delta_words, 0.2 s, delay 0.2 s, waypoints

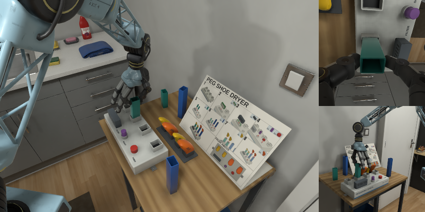R -129 562 722, -13 99 0, -85 -11 -52, 32, tips 0 -28 175, 30 95 176, 0 27 177, -30 96 176. Base. Camera 753, -2 64 77, 100 3 0

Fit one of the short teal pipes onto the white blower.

R left 10 down 8 away 4 tipnear 2 tipright 5 close 14t500539481i500500500m500442463r500500500 B500500500
